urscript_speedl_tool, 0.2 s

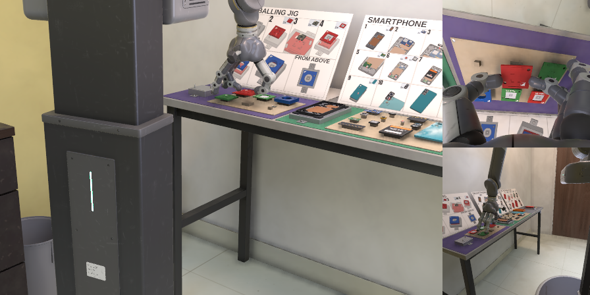R 87 392 1767, 5 99 13, -85 -3 53, 45, tips 0 -36 158, 30 99 174, 0 32 160, -30 99 174. Base. Camera 438, 1 31 95, 100 -2 0

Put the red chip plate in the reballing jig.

speedl(in_tool([-0.015, 0.049, -0.026, 0.01, 0.00, 0.04]), a=5)
rq_move(205)
set_thumb([0.000, 0.015, -0.005])
set_index([0.000, 0.020, -0.008])
set_middle([0.000, -0.025, -0.009])
set_ring([0.000, 0.020, -0.008])
set_base([0.000, 0.000, 0.00])
